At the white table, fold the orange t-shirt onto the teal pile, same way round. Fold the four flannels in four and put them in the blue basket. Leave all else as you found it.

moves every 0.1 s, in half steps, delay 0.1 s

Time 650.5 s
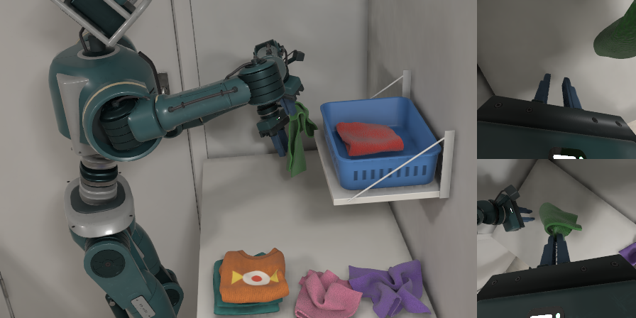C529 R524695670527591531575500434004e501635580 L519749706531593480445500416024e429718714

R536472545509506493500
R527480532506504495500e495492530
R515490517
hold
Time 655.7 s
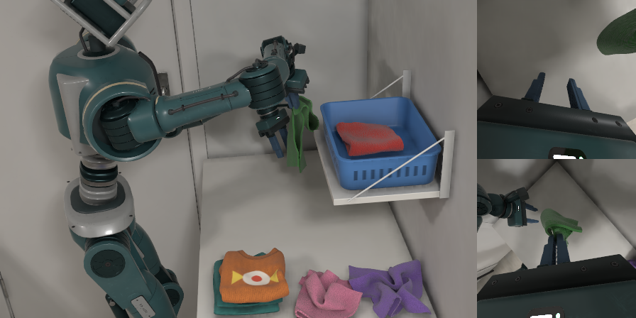C529 R523694667520590538591498458004e502638570 L519748705533591476441500420044e428718715

R470522457494464501500 L499496494498506498500
R472524457494464503500e497512464 L497496494496506498500
R473524460496464504500 L496496496496506498500
R473524462496464502500 L494496495498506496500
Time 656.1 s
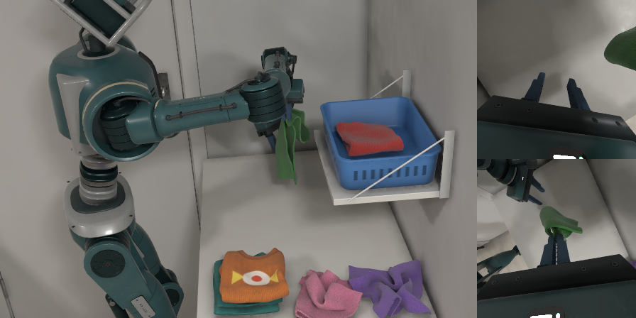C529 R517699658508592538598498483004e501641562 L518747704533590472437500423044e427718715

R471524463494464501500 L495496494498508496500
R473524466494464501500 L495496494496508498500
R475526466494464501500 L497494494496508498500
R475528466496464500500 L495494492494510495500
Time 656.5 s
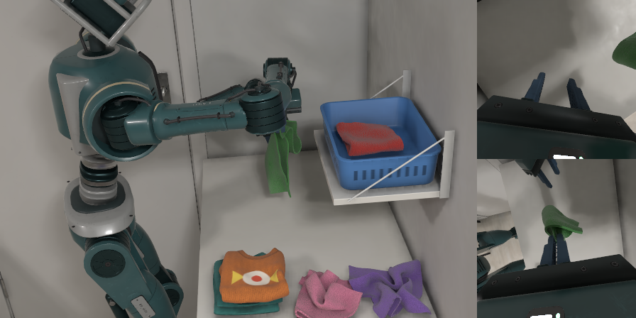C529 R512704650498593536600499508004e500645556 L517747703534589469433500426044e426718716

R477526468500464496500 L491490483489516493500
R478528472503464492500e492510473 L488488477483522492500
R480528472505464490500 L485482467481526492500
R480528474505466490500 L481480460481526490500
